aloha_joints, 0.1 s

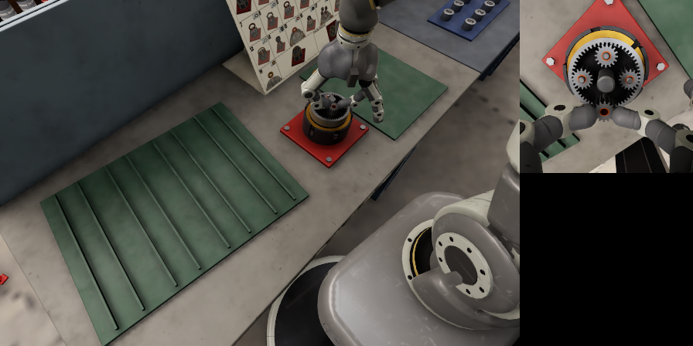R joints 18 15 -4 129 -9 42 92, 433 -155 131, 0 0 -100, -60 -80 0, 15, tips 0 -22 159, 30 94 176, 0 16 161, -30 95 176. Torso joints 813. Base. Camera 137 269 670, 41 -29 -86, -60 -80 -2
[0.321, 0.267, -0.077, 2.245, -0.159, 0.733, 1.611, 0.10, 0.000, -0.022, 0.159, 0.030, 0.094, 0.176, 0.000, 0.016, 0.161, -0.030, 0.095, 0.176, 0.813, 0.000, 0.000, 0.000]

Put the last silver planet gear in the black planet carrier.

[0.323, 0.269, -0.077, 2.246, -0.156, 0.729, 1.608, 0.00, 0.000, -0.011, 0.153, 0.030, 0.094, 0.176, 0.000, -0.001, 0.152, -0.030, 0.094, 0.177, 0.813, 0.000, 0.000, 0.000]
